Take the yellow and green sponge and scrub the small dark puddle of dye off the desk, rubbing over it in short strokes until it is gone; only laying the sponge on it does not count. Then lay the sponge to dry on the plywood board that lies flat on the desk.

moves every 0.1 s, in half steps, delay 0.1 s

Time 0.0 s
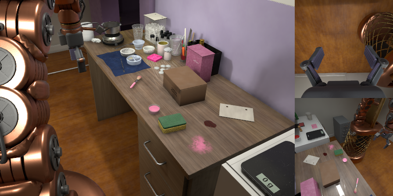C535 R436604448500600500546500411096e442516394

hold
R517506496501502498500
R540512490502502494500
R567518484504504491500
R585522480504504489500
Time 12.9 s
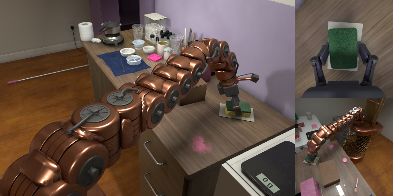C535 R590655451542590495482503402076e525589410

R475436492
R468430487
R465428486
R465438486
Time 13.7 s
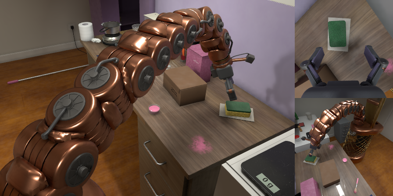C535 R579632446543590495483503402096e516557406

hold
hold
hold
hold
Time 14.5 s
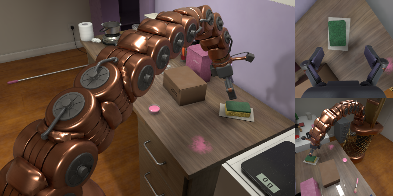C535 R579632446542591495483503402096e516557406

hold
hold
hold
hold
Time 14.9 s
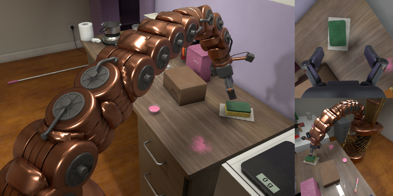C535 R579632446542591495483503402096e516557406

hold
hold
hold
hold
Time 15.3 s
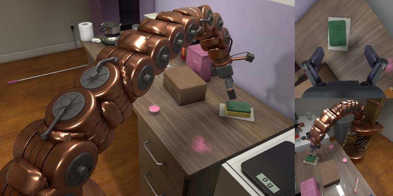C535 R579632446542591495483503402096e516557406

done
